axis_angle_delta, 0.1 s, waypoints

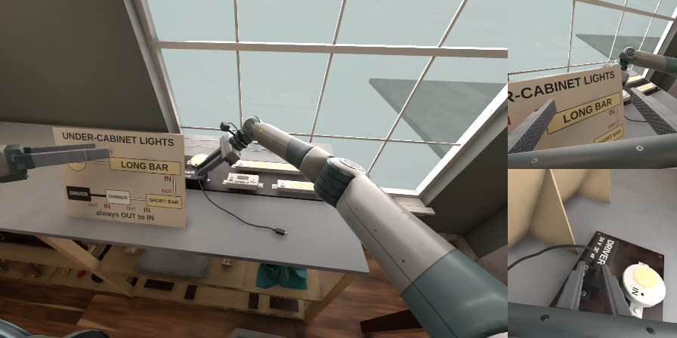R 642 296 67, -27 75 -60, 94 34 0, 26. L 461 472 274, 76 -55 -35, -45 -83 32, 128. Base. Head 9 42. Camera 137 16 568, 73 11 -68, 15 -99 0

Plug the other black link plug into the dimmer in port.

right position: 0.8 -2.5 1.8; rotation: 0.72 -0.61 -0.33 0.3; gripper: 2.5
left position: 0.0 0.0 0.0; rotation: 0.74 -0.68 0.00 0.1
base: 0.0 0.0 0.0
